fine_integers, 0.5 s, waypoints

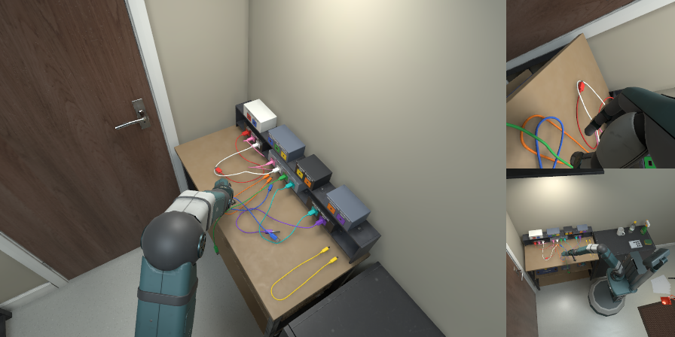R 547 -404 109, -3 -45 -89, 98 -17 6, 15, tips 16 26 124, 16 69 125, 7 43 74. Base. Camera 6 -141 977, 54 -35 -76, -52 -85 3
54703,-40391,10874,21258,17672,-4490,1538,1553,2570,12382,1552,6869,12543,651,4347,7420,0,0,0

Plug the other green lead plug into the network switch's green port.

54465,-35716,7867,23167,17872,-3490,1594,1497,2610,12380,1547,6840,12542,643,4367,7383,0,0,1
